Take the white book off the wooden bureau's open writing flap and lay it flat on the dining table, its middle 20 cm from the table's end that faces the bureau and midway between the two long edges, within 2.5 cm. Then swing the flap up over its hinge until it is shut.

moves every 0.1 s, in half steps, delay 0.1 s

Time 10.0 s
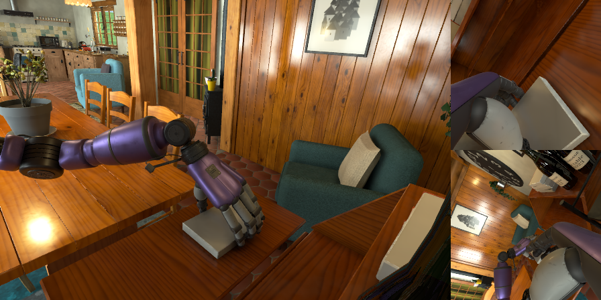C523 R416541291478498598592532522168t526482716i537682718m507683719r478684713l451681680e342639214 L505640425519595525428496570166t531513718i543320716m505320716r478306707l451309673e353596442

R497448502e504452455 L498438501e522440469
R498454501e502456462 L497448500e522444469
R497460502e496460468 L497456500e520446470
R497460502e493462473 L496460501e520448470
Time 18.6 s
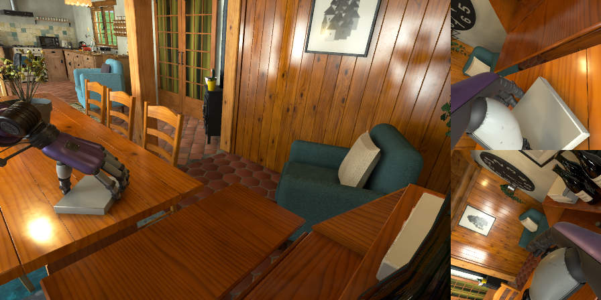C523 R415507292476499597593528523168t526481716i537682718m507683719r478684713l451681680e343605205 L381638458497595533400497499166t532512718i543320716m505320716r478306707l451309673e234598465

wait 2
L497508502t500479504i501511503m499509501
Lt500493502i500504501m500503501
Lt500501500i500499500m500499500r500499499l500499499
L497506502t500503499i500498500m500498500r500497498l500498498
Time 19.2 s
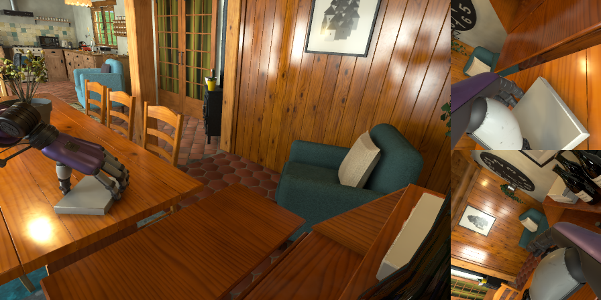C523 R414507292476499597593528523168t526481716i537682718m507683719r478684713l451681680e342605205 L381638458497595532400497499167t531513718i543320716m505320717r478306707l451309673e233598465

L497502502t501503498i500497500m500497500r500496497l500496497
L498498504t501504498i500496500m500496500r500495497l500495496
L500488503t498514491i498487495m501488496r500491492l500489491
L501478502t497512493i496489495r500492493l500492493
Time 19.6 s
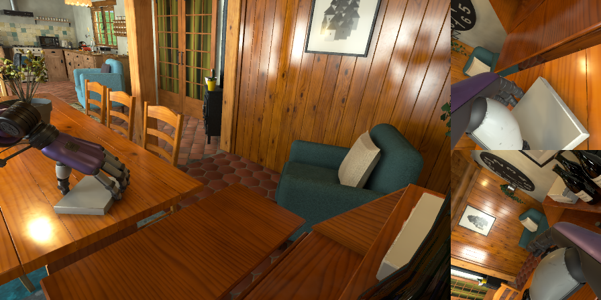C523 R414507292476499597593528523168t526481716i537682718m507683719r478684713l451681680e342605205 L381638458497595532400497499168t531517716i543315716m505316717r478301704l451305670e234598465

L501468502t496509494i496494496m501493497r500496497l500497498
L500464503t497502500i497500500m501499500r500502502l500503503
L498468501i498502500r500505505l500505505
L498480501i499502501r500507505l500506505
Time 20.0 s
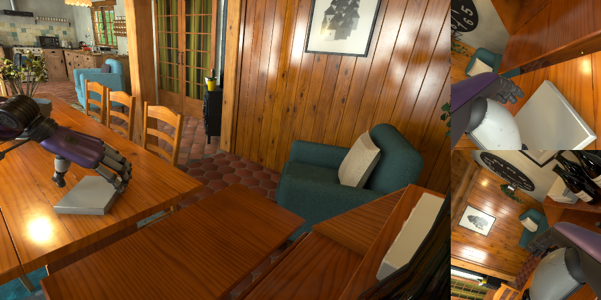C523 R414507292476499597593528523168t526481716i537682718m507683719r478684713l451681680e342605205 L382631458497594533400498499168t527530709i538306712m506306713r478295699l451299665e236596467

L498492501r500507505l500507505
Lr500507504l500506505
Lr500504503
hold
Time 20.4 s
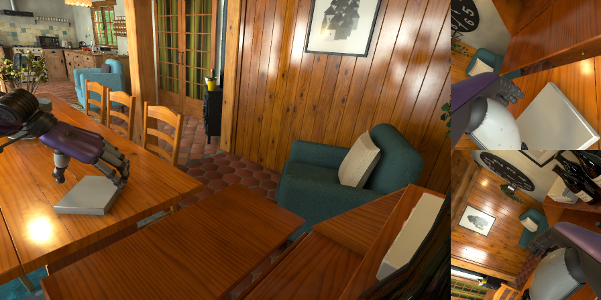C523 R414507292476499597593528523168t526481716i537682718m507683719r478684713l451681680e342605205 L382627458497595533400497499168t526529710i537308712m507306713r478304705l451307672e238595468

L498500501t500497502i500504503m500505503r500503502l500504503
L504492499500498500500t500489506i500512506m500513506r500511506l500511507
L511480495498496501500t500489506i500513506m500513505r500512506l500511507
L521472487496490501500t500490505i500513504m500512503r500511504l500512507
